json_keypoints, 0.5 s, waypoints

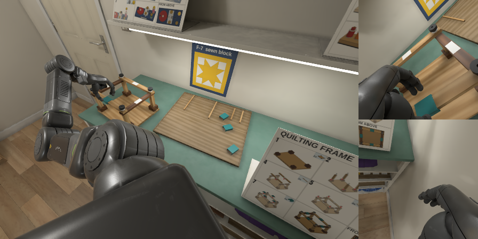R 277 -376 204, -25 4 -97, 95 -16 -26, 96, tips 15 -12 123, 21 106 124, 4 106 125, -13 107 122, -28 104 102. L -18 773 174, 2 3 -100, -91 -41 -4, 43, tips 15 -18 124, 23 -76 126, 6 -76 126, -10 -41 64, -22 -40 57. Base. Head 62 46. Camera 26 73 618, 33 61 -72, 88 -47 0
{"right": {"points": [307.1, -380.8, 320.4, 221.5, -366.1, 219.2, 332.0, -385.0, 189.5], "thumb": [15.0, -12.1, 123.1], "index": [21.1, 105.7, 124.2], "middle": [4.0, 106.3, 125.3], "ring": [-12.5, 106.7, 121.6], "little": [-28.1, 104.4, 102.2]}, "left": {"points": [-21.0, 768.8, 293.6, -46.9, 759.9, 172.6, 10.6, 785.8, 174.8], "thumb": [15.1, -17.6, 124.5], "index": [23.2, -75.6, 125.5], "middle": [5.9, -75.6, 125.6], "ring": [-9.9, -40.8, 64.3], "little": [-21.7, -39.7, 57.5]}, "base": [0.0, 0.0, 0.000], "head": [1.082, 0.800]}

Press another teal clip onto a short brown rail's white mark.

{"right": {"points": [307.3, -381.2, 320.0, 221.7, -366.6, 218.9, 332.2, -385.5, 189.2]}, "left": {"points": [51.6, 708.1, 326.3, 47.6, 707.9, 202.3, 98.9, 741.7, 216.6], "thumb": [15.4, -17.6, 124.6], "index": [23.1, -75.7, 125.5], "ring": [-9.9, -40.8, 66.3], "little": [-20.8, -38.6, 60.1]}}
